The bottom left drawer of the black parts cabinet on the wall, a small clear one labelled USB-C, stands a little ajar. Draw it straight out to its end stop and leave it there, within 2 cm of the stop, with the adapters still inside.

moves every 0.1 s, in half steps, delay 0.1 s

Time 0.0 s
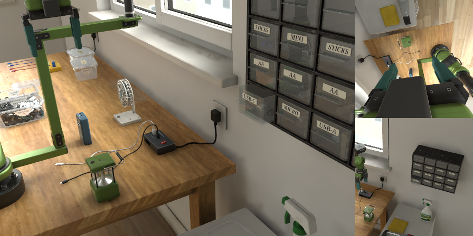C525 R425562479500600500412500453094e358542492

hold
R513504493503500494500
R534512485507500487500
R555520475512500479500
R570526465517500469500
R579526459518500464500
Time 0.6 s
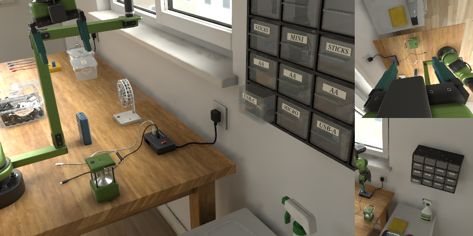C525 R435565474515599508413517454094e360542490

R582528457519500463500
R580528455519500463500
R579526454519502463500
R577526452518502464500
R577526452517500463500
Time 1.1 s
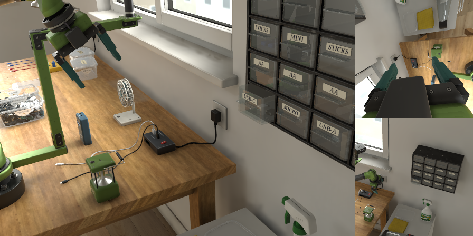C525 R456573462545586525424551460094e365543485

R576526454517500463500
R577524455518500464500
R577524455518500464500
R577522455519500463500
R579522457519500463500
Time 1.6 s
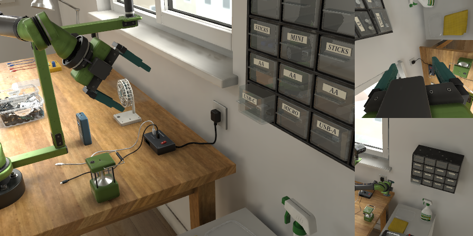C525 R477579450569562537445579472094e374547475

R580522458517500463500
R582520462517500463500
R582518465519500463500
R583518469519500463500
R586516475517500463500
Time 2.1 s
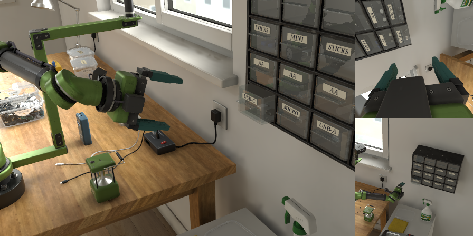C525 R498584440584529545474596487094e387558459

R582514482517500466500
R573510488517500469500
R558506495511500474500
R540502500507500482500
R524500501504500490500
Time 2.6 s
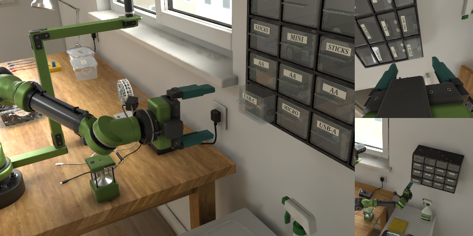C525 R515587437588502547498600499094e399574450

hold
hold
hold
R503500503500500500460
R519500510500502500460
R536502518500504500460
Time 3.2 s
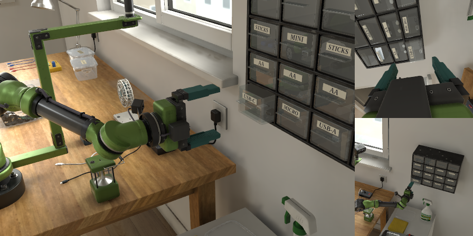C525 R517587438588500547500600500094e401576450

R551502525501504499500
R558502529501504499460
R554502528500504500460
R546500522500504500465
R531500514
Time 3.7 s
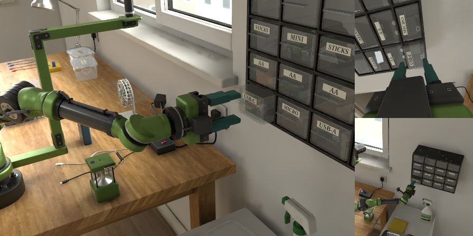C525 R531587444590500544500600500033e410585454

R517500508
R507500504
hold
hold
R500500500500500500481
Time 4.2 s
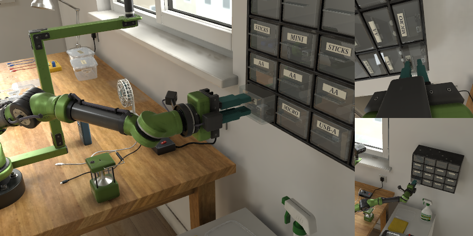C525 R534587446590500543500600500019e412587455

hold
hold
hold
hold
hold
hold
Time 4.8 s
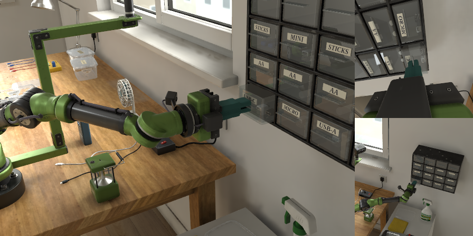C525 R534587446590500543500600500002e412587455

hold
R490498493
R479498488
R466498481
R457498475
R450500474
R450500474
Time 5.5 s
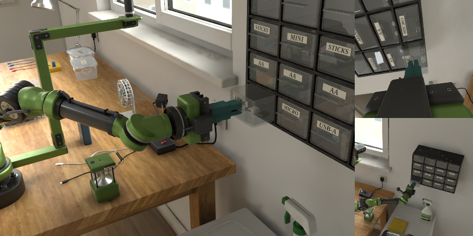C525 R526587442590500543500600500002e404579452

R454500475e470472493
R460500478
R466500481
R473500485
R481500490
